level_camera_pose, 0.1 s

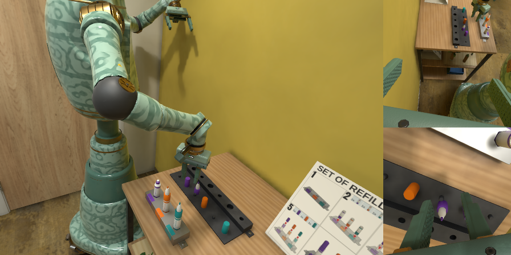R 58 518 601, 0 100 0, -94 0 35, 36. L -48 72 1250, 33 64 -69, -91 3 -41, 110. Base. Camera 636, 6 46 88, 99 -12 0
R515629400500600500406500535036 L488518563533564431409503459110 B500500500

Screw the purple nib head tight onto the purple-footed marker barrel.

R520634406500600500402500519036
